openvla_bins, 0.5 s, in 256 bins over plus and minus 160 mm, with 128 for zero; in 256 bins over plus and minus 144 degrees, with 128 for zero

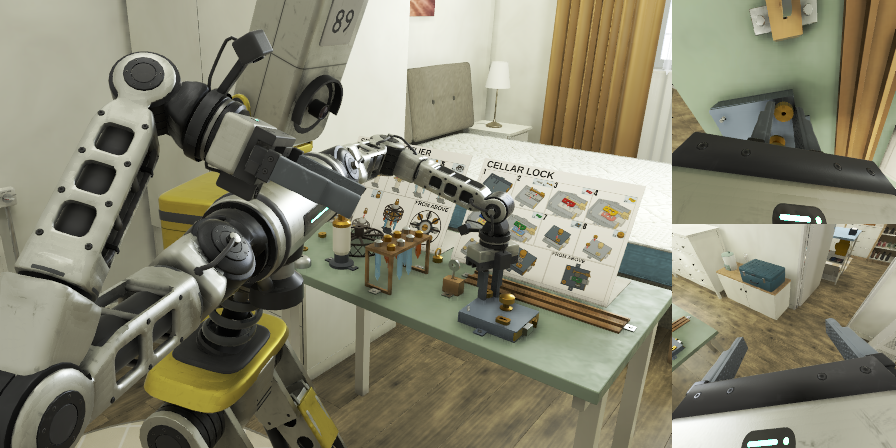R 10 -26 538, 89 45 -1, -8 13 -99, 110. L 354 159 1345, 0 94 34, 91 -14 40, 26. Base. Camera 652, 0 -94 -34

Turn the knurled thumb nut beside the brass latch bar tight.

128 128 128 128 128 128 255 128 128 128 128 136 131 30 128 128 128
